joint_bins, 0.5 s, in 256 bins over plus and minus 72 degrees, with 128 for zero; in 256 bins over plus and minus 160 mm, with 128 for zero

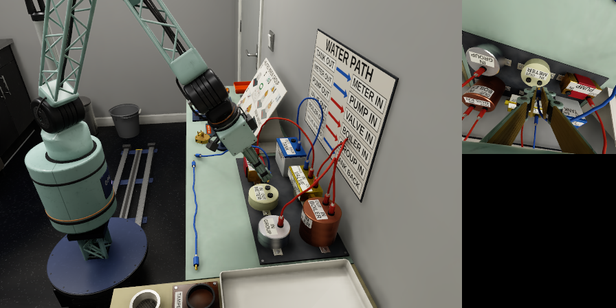R joints 38 29 109 50 31 -90, 749 -398 111, 50 11 -86, -18 98 2, 13. Torso joints 31. Camera 554 -1172 701, 10 83 -55, 99 -12 0

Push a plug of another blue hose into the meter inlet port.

128 129 129 131 127 125 0 128
